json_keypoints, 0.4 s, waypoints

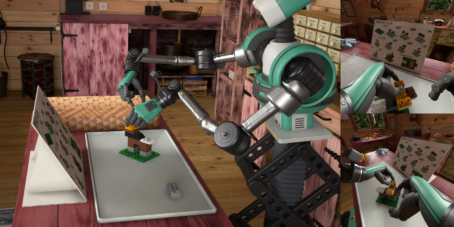R 548 -194 188, -45 42 -79, 70 72 -1, 33, tips 15 14 124, 15 79 125, 6 43 74, -10 40 66, -22 39 59. L 573 -88 133, 48 -39 -78, -65 -76 -2, 2, tips 16 -35 124, 16 -60 125, 7 -45 63, -10 -43 56, -22 -42 51. Base. Camera 556 1507 711, -8 -95 -32, -100 7 4
{"right": {"points": [602.0, -244.1, 282.1, 529.7, -212.5, 188.0, 566.3, -174.7, 187.2], "thumb": [15.0, 13.8, 123.9], "index": [15.3, 79.3, 125.2], "middle": [5.7, 43.5, 74.1], "ring": [-9.8, 40.1, 65.9], "little": [-21.6, 39.4, 59.4]}, "left": {"points": [515.3, -41.0, 227.3, 565.7, -96.5, 132.9, 580.2, -79.7, 133.4], "thumb": [16.1, -35.4, 124.0], "index": [15.6, -60.1, 125.2], "middle": [6.5, -45.1, 62.9], "ring": [-10.3, -42.8, 55.8], "little": [-21.7, -41.6, 51.0]}, "base": [0.0, 0.0, 0.000]}

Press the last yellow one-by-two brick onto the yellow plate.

{"right": {"points": [607.3, -263.7, 285.7, 528.0, -239.2, 191.8, 578.5, -187.2, 190.7], "thumb": [15.0, -0.2, 123.9], "index": [15.3, 94.7, 125.3], "middle": [5.7, 43.5, 74.2], "ring": [-9.9, 40.1, 65.5], "little": [-21.3, 39.4, 58.8]}, "left": {"points": [516.9, -40.7, 226.5, 567.3, -94.9, 131.5, 580.3, -79.8, 131.9], "thumb": [16.1, -39.4, 123.0], "index": [16.6, -55.1, 124.2], "middle": [6.5, -45.2, 62.9], "ring": [-10.4, -43.0, 55.3], "little": [-21.0, -40.7, 51.9]}}
